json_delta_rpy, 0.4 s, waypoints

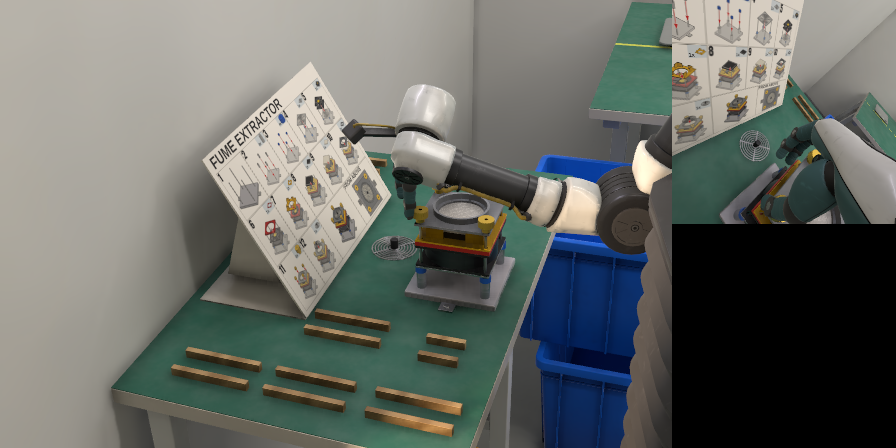R 467 -338 157, 1 -3 -100, 17 -98 3, 45, tips 18 14 125, 23 74 125, 6 74 125, -10 40 66, -22 40 59. Base. Camera 374 991 893, 14 -85 -50, -99 -12 -6

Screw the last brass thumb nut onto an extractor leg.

{"arm": {"position": {"x": -15.8, "y": -10.9, "z": -0.3}, "rotation": {"roll": -0.3, "pitch": 0.1, "yaw": 6.7}, "grip": 0.37, "thumb": {"thumb_x": -5.2, "thumb_y": 9.8, "thumb_z": -1.1}, "index": {"index_x": 0.0, "index_y": -0.1, "index_z": 0.0}, "middle": {"middle_x": -0.1, "middle_y": 0.5, "middle_z": -0.1}, "ring": {"ring_x": 0.0, "ring_y": -0.1, "ring_z": -0.1}, "little": {"little_x": 0.8, "little_y": -0.8, "little_z": 0.8}}, "base": {"forward": 0.0, "left": -0.2, "turn_left": 0.0}}
